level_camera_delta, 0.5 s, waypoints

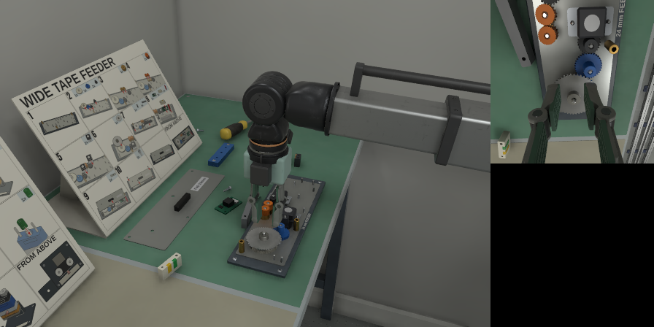R 40 497 676, 1 100 0, 94 -1 -35, 26. Base. Camera 561, 0 50 87, 100 0 0

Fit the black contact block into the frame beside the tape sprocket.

R563497705500488501500
